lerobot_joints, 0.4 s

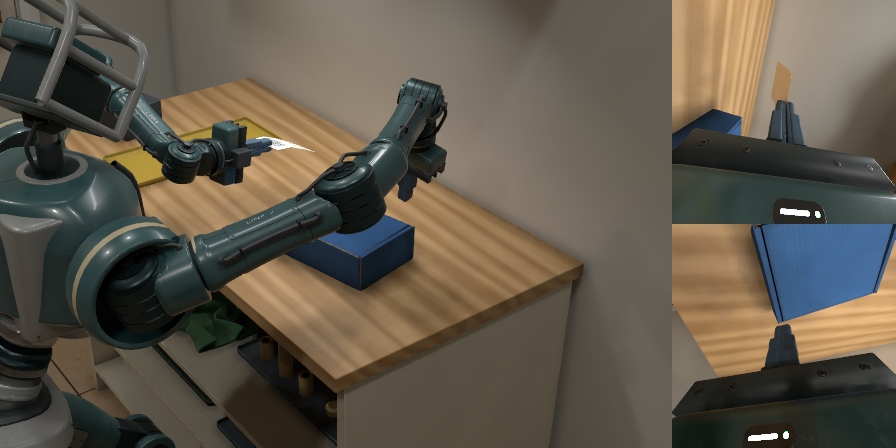R joints 109 21 -104 57 118 -81 21, 610 -115 158, 11 26 -96, -24 94 23, 0. L joints 105 46 -114 134 10 -95 18, 512 197 159, 96 21 -18, 17 4 98, 0. Torso joints 258. Base. Camera -385 -1276 964, 51 70 -50, 81 -59 0
{"right_j1.pos": 109.4, "right_j2.pos": 21.2, "right_j3.pos": -103.6, "right_j4.pos": 57.2, "right_j5.pos": 117.7, "right_j6.pos": -80.8, "right_j7.pos": 21.0, "right_grip.pos": 0, "left_j1.pos": 104.6, "left_j2.pos": 46.0, "left_j3.pos": -114.0, "left_j4.pos": 134.0, "left_j5.pos": 10.3, "left_j6.pos": -94.9, "left_j7.pos": 18.1, "left_grip.pos": 0, "t1.pos": 258.0, "forward.pos": 0.0, "left.pos": 0.0, "turn_left.pos": 0.0}

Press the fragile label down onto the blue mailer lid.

{"right_j1.pos": 107.1, "right_j2.pos": 14.5, "right_j3.pos": -103.5, "right_j4.pos": 50.3, "right_j5.pos": 117.7, "right_j6.pos": -79.8, "right_j7.pos": 20.7, "right_grip.pos": 0, "left_j1.pos": 98.4, "left_j2.pos": 20.8, "left_j3.pos": -106.8, "left_j4.pos": 127.0, "left_j5.pos": 16.7, "left_j6.pos": -112.7, "left_j7.pos": 22.3, "left_grip.pos": 0, "t1.pos": 260.4, "forward.pos": 0.1, "left.pos": 0.1, "turn_left.pos": 0.0}
